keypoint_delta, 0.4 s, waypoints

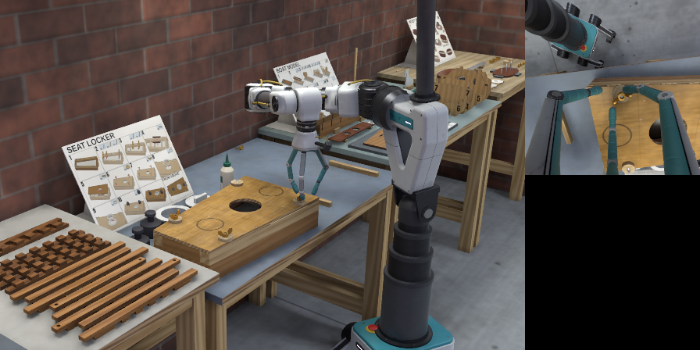R 138 841 1943, 1 100 0, -96 0 -29, 46, tips 0 -29 199, 26 15 200, -25 15 199. Base. Camera 971, 0 37 93, 100 -1 0

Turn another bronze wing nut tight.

R498501494479500437518500561t500500500i500500500m500500500 B500500500
